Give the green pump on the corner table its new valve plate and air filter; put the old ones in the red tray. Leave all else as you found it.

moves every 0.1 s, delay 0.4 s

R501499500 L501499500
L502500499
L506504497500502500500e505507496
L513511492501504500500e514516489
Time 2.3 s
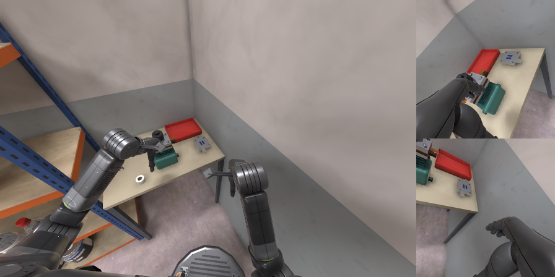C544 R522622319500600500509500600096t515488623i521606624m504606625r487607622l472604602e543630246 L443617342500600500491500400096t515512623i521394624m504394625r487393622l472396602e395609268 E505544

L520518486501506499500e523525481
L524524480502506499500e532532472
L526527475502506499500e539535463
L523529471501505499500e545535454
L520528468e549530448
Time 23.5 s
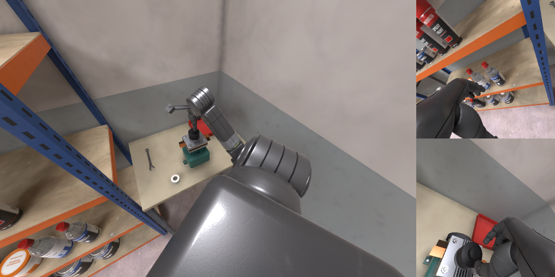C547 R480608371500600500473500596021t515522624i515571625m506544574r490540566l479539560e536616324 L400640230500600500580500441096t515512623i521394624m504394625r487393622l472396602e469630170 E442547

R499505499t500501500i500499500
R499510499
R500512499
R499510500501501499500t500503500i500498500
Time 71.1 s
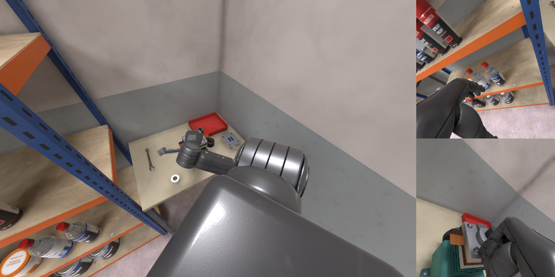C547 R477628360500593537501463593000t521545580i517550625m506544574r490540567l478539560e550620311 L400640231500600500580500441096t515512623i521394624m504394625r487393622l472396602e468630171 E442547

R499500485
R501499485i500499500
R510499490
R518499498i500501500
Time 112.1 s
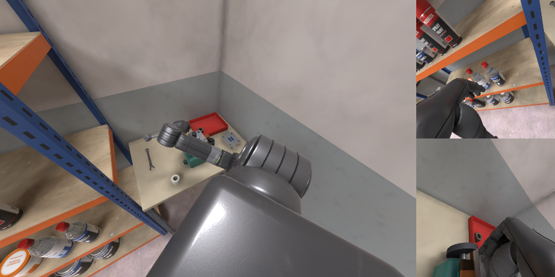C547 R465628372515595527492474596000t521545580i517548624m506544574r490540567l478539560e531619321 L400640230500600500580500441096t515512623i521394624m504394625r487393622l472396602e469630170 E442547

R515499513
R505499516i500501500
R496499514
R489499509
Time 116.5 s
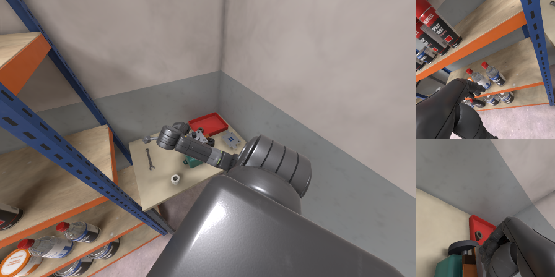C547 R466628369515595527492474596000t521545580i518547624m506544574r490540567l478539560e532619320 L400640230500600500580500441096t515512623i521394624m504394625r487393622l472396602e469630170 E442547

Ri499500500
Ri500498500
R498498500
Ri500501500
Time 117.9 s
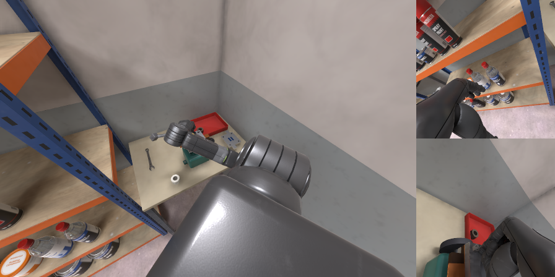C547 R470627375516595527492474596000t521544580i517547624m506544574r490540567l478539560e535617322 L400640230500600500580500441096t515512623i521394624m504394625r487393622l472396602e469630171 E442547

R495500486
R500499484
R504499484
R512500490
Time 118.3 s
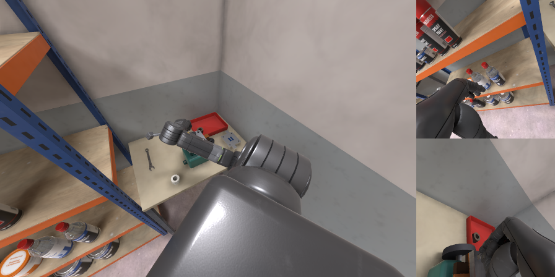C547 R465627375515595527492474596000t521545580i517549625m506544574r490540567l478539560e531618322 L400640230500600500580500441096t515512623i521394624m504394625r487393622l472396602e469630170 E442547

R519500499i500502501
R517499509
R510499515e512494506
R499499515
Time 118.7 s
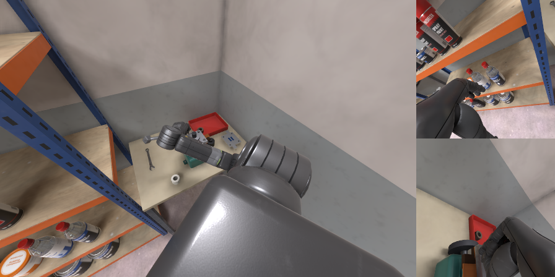C547 R467628369515595527492474596000t521544580i518546624m506544574r490540567l478539560e533619320 L400640230500600500580500441096t515512623i521394624m504394625r487393622l472396602e469630171 E442547

R492499512
R487499507
R486499504i500499500
R485499500i500498499
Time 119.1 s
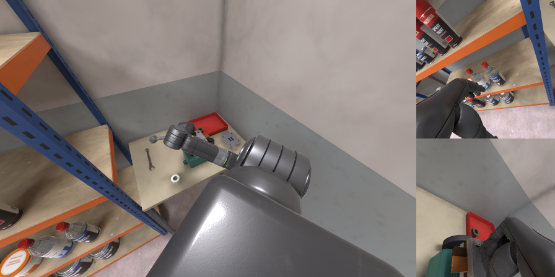C547 R471628374515595527492474596000t521545580i518548625m506544574r490540567l478539560e537618322 L400640230500600500580500441096t515512623i521394624m504394625r487393622l472396602e469630170 E442547

R486500495i500496499
R491500490i500497499
R496500486i500499500
R500499484i500497499
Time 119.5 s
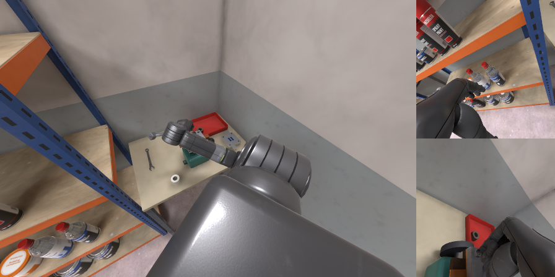C547 R468627376515595527492474596000t521545580i517551626m506544574r490540567l478539560e533618323 L400640230500600500580500441096t515512623i521394624m504394625r487393622l472396602e469630170 E442547

R503499483i500496499
R512499490
R520499499i500499500
R519499510
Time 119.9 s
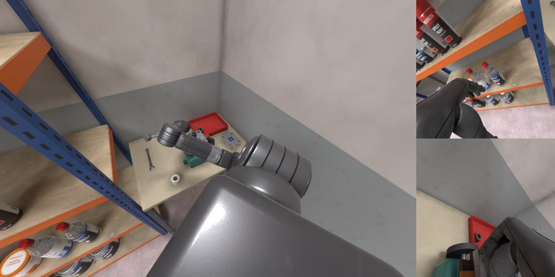C547 R465628372515595527492474596000t521545580i517550625m506544574r490540567l478539560e531619321 L400640230500600500580500441096t515512623i521394624m504394625r487393622l472396602e469630170 E442547

R510500515i500502501e513494506
R499500515
R492499512
R487499508
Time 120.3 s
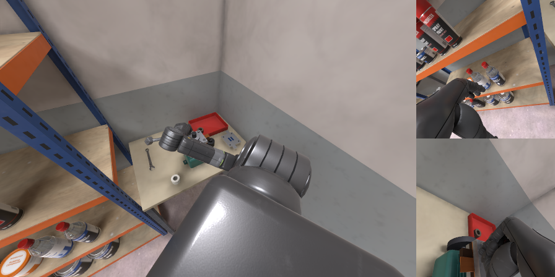C547 R471628370515595527492474596000t521544580i517547624m506544574r490540567l478539560e537619320 L400640230500600500580500441096t515512623i521394624m504394625r487393622l472396602e469630171 E442547

R485499505
R484499500
R486499494
R490500489i500498499
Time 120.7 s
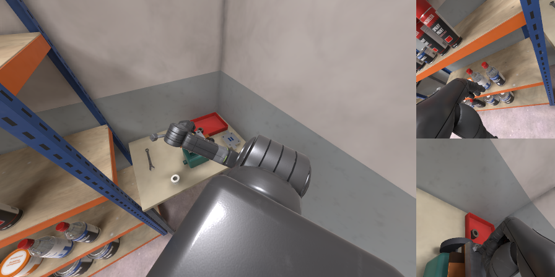C547 R470628375516595527492474596000t521544580i517548625m506544574r490540567l478539560e535617323 L400640230500600500580500441096t515512623i521394624m504394625r487393622l472396602e469630170 E442547

R495500486i500497499
R499499484
R503499483i499501500
R513499489i500498499
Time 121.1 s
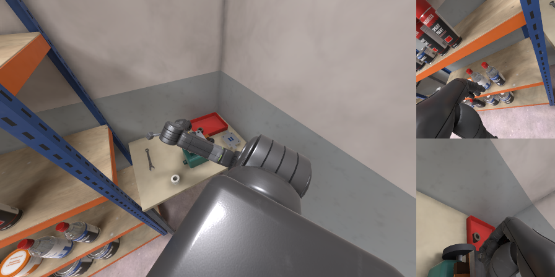C547 R465628374515595527492474596000t521545580i517549625m506544574r490540567l478539560e531618322 L400640230500600500580500441096t515512623i521394624m504394625r487393622l472396602e469630170 E442547

R520499499i500501500
R518499510
R510500515i500502501
R499500515
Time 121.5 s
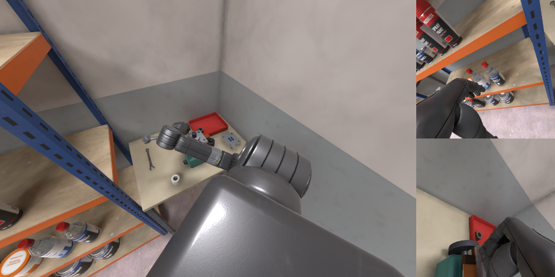C547 R467628369515595527492474596000t521544580i518546624m506544574r490540567l478539560e533619320 L400640230500600500580500441096t515512623i521394624m504394625r487393622l472396602e469630170 E442547

R492499511
R487499507e490497507
R485499505
R484499500
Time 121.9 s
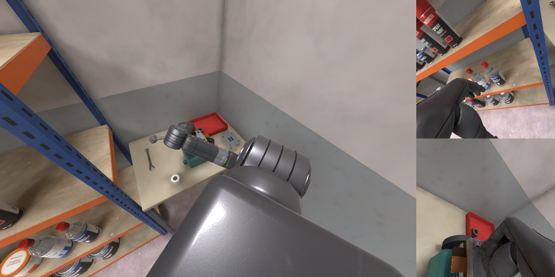C547 R471628373515595527492474596000t521544580i518546624m506544574r490540567l478539560e537618321 L400640230500600500580500441096t515512623i521394624m504394625r487393622l472396602e469630170 E442547

R486499494i500498499
R490499489i500497499
R495499487i500497499
R500499484i500498499
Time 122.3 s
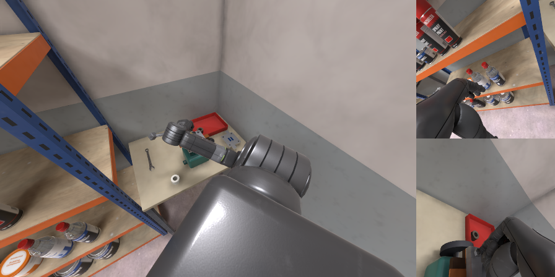C547 R467628376515595527492474596000t521545580i517550625m506544574r490540567l478539560e533617323 L400640230500600500580500441096t515512623i521394624m504394625r487393622l472396602e469630170 E442547

R504499484
R512499490
R519500499
R518499509
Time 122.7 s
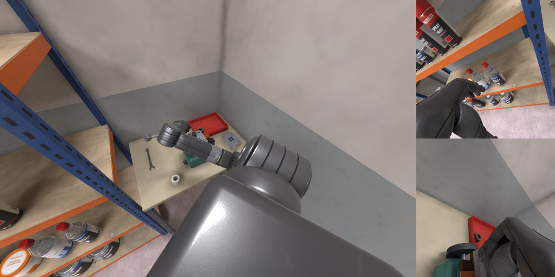C547 R465628372515595527492474596000t521545580i517547624m506544574r490540567l478539560e531618322 L400640230500600500580500441096t515512623i521394624m504394625r487393622l472396602e469630170 E442547

R510500515
R499499515
R492499512
R487499508
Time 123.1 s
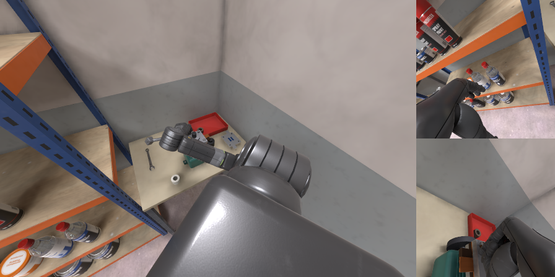C547 R470628370515595527492474596000t521544580i518545624m506544574r490540567l478539560e537618320 L400640230500600500580500441096t515512623i521394624m504394625r487393622l472396602e469630170 E442547

R486499505
R484500499
R484500494i500501500
R488500488e493502500
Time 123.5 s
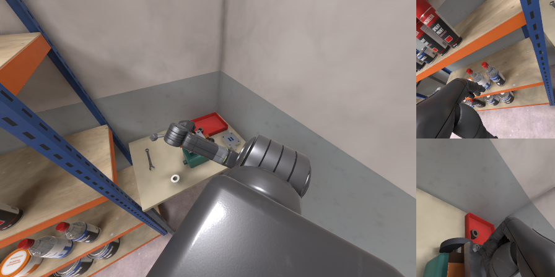C547 R470628375516595527492474596000t521544580i518546624m506544574r490540567l478539560e535618322 L400640230500600500580500441096t515512623i521394624m504394625r487393622l472396602e469630170 E442547

R494500485
R500500483
R503499484i500501500
R512499490i500501500
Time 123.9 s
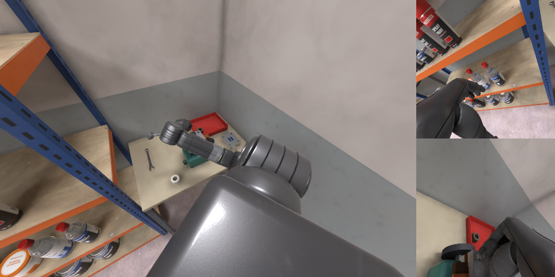C547 R465627374515595527492474596000t521544580i517548625m506544574r490540567l478539560e531618322 L400640230500600500580500441096t515512623i521394624m504394625r487393622l472396602e469630170 E442547

R519500499
R518500510i500501500
R510499515
R503499512i500501500
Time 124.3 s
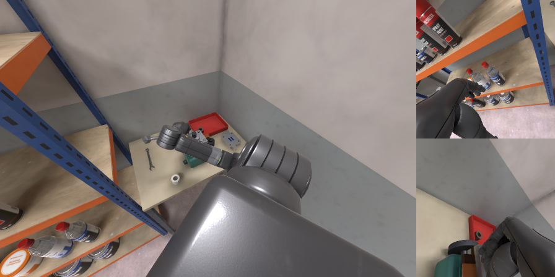C547 R467627369515595527492474596000t521544580i518546624m506544574r490540567l478539560e533619321 L400640230500600500580500441096t515512623i521394624m504394625r487393622l472396602e469630171 E442547

hold
hold
Ri500501500
hold
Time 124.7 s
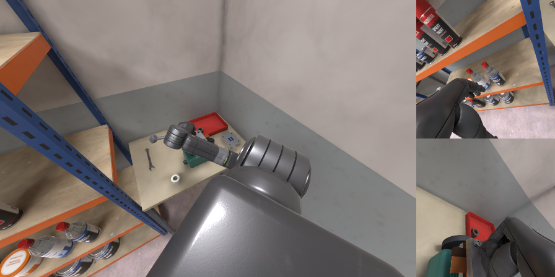C547 R472627373515595527492474596000t521544580i518545624m506544574r490540567l478539560e537618321 L400640230500600500580500441096t515512623i521394624m504394625r487393622l472396602e469630170 E442547

hold
R499500500
R497500501
R493500504
R489499506
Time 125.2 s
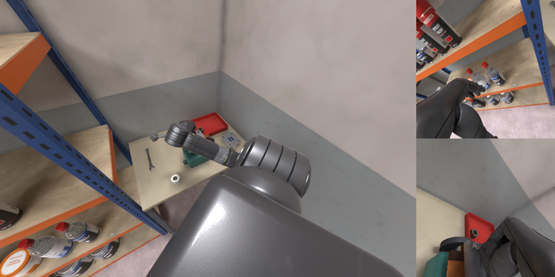C547 R472627373515595527492474596000t521544580i518545624m506544574r490540567l478539560e538618322 L400640230500600500580500441096t515512623i521394624m504394625r487393622l472396602e469630170 E442547

R487499507i499505502
R484500504
R482500498i499503501
R486500492
R492499487i500497499
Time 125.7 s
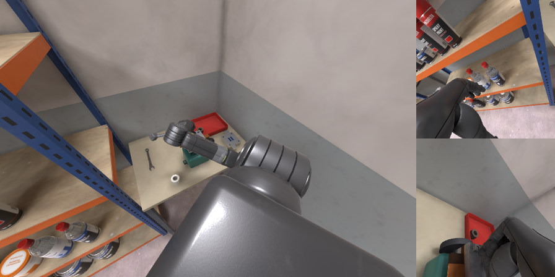C547 R470627375516595527493474596000t521544580i518545623m506544574r490540567l478539560e534617323 L400640231500600500580500441096t515512623i521394624m504394625r487393622l472396602e468630171 E442547

R498499485e501501498
R501499483i500498499
R508499487
R516499495
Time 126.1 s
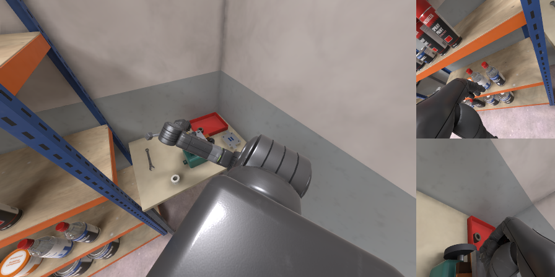C547 R465628374515595527492474596000t521545580i517550625m506544574r490540567l478539560e531618322 L400640230500600500580500441096t515512623i521394624m504394625r487393622l472396602e469630170 E442547

R519499505
R514500513
R505500516
R496500513i500502501
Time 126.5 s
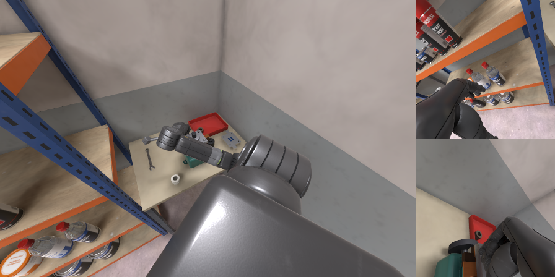C547 R467627369515595527492474596000t521544580i518546624m506544574r490540567l478539560e534619321 L400640230500600500580500441096t515512623i521394624m504394625r487393622l472396602e469630170 E442547

R490498509
R486499506
R484499503i500501500
R484500498
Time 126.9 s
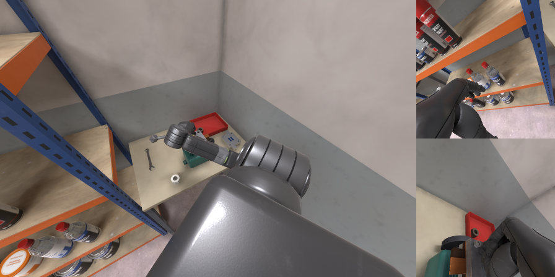C547 R471628374515595527492474596000t521544580i518546624m506544574r490540567l478539560e537617322 L400640230500600500580500441096t515512623i521394624m504394625r487393622l472396602e469630170 E442547

R487499492i500498499
R492500487i500499500
R497499484
R501499482i500501500
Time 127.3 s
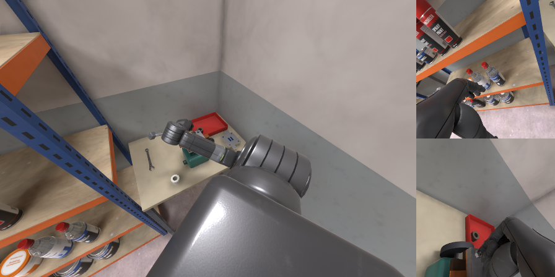C547 R466627376515595527492474596000t521545580i517550625m506544574r490540567l478539560e532617323 L400640230500600500580500441096t515512623i521394624m504394625r487393622l472396602e469630170 E442547

R507499486
R517500494e519498499
R520499505
R514499513
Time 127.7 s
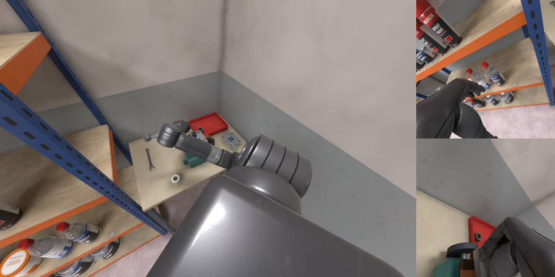C547 R465627372515595527492474596000t521545580i517548625m506544574r490540567l478539560e531619321 L400640230500600500580500441096t515512623i521394624m504394625r487393622l472396602e469630170 E442547

R504499516
R495500513
R489499509i500502501
R487499506
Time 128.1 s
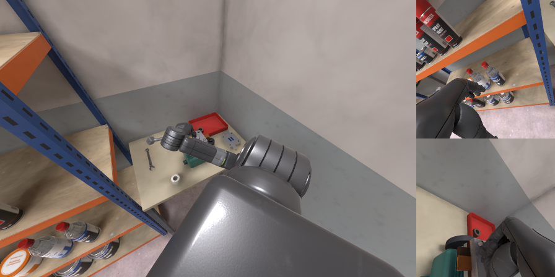C547 R471627370515595527492474596000t521544580i518546624m506544574r490540567l478539560e537618322 L400640230500600500580500441096t515512623i521394624m504394625r487393622l472396602e469630170 E442547

R484499503
R484500498
R486500492i500498499
R492500487i500497499
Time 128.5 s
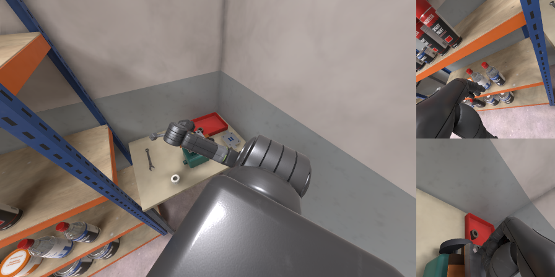C547 R470627375516595527493474596000t521544580i517547624m506544574r490540567l478539560e535617323 L400640230500600500580500441096t515512623i521394624m504394625r487393622l472396602e469630171 E442547

R498499485
R502499483i499501500
R507499486
R516500494
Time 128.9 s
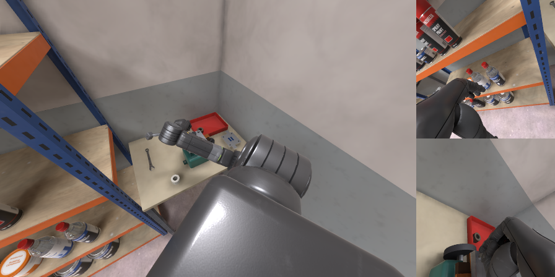C547 R465627374515595527492474596000t521545580i517549625m506544574r490540567l478539560e531618322 L400640230500600500580500441096t515512623i521394624m504394625r487393622l472396602e469630170 E442547

R519499505i500502501
R514499513i500502501e517493505
R504499516e507494508
R495500514
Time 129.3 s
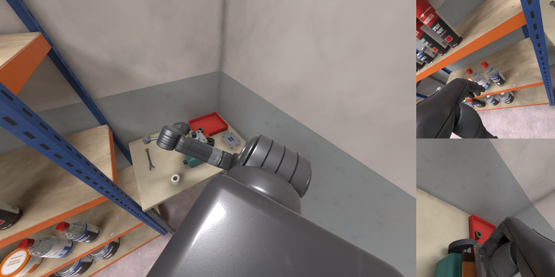C547 R467627369515595527492474596000t521544580i517546624m506544574r490540567l478539560e534619321 L400640230500600500580500441096t515512623i521394624m504394625r487393622l472396602e469630171 E442547

R490499509
R487499506
R485499502
R484500497i500498499
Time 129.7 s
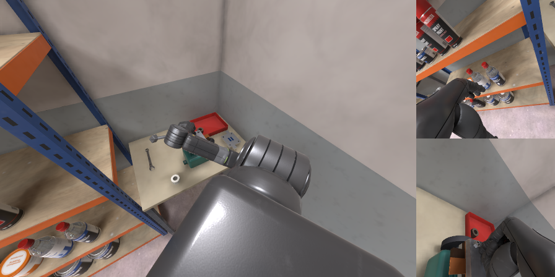C547 R471627373515595527492474596000t521544580i518548625m506544574r490540567l478539560e537617323 L400640230500600500580500441096t515512623i521394624m504394625r487393622l472396602e469630170 E442547

R487499492i500497499
R493499488i500496499
R498499485
R501500482i500496499
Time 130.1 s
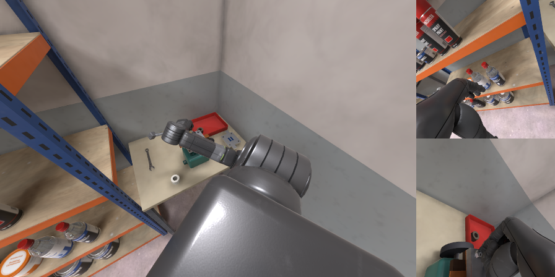C547 R467627376515595527492474596000t521545580i517551626m506544574r490540567l478539560e532617323 L400640230500600500580500441096t515512623i521394624m504394625r487393622l472396602e469630170 E442547

R508499486i501495498
R518499493
R520499504i500501500
R514500513i500501500
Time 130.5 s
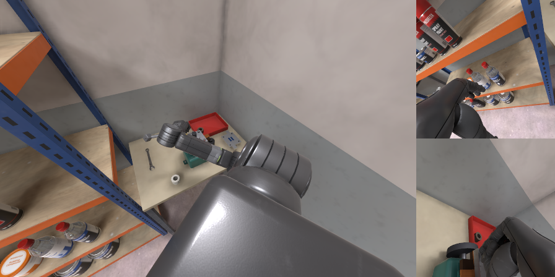C547 R465627371515595527492474596000t521545580i517550625m506544574r490540567l478539560e531618322 L400640230500600500580500441096t515512623i521394624m504394625r487393622l472396602e469630170 E442547

R506499515i500499500
Ri500499500
hold
Ri500502501
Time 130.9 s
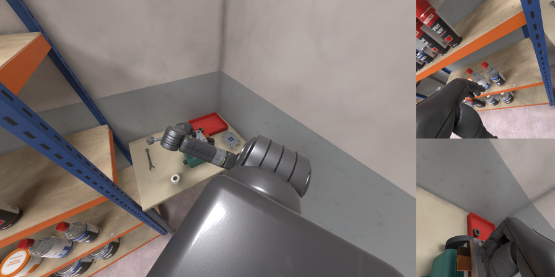C547 R471627371515595527492474596000t521545580i518547624m506544574r490540567l478539560e537618321 L400640231500600500580500441096t515512623i521394624m504394625r487393622l472396602e469630171 E442547

hold
hold
hold
R499487500
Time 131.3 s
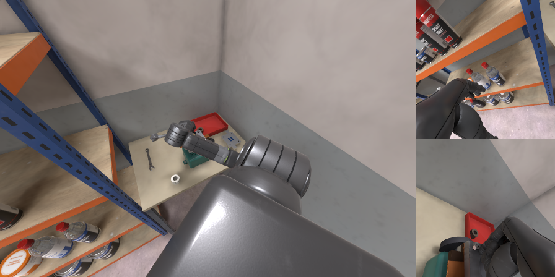C547 R472627373515595527492474596000t521545580i517548625m506544574r490540567l478539560e538617322 L400640230500600500580500441096t515512623i521394624m504394625r487393622l472396602e469630170 E442547

R500476501500499500500e497493511
R506471504500495501500
R511478508501490502500
R513486509501485504500
R512492508501481505500
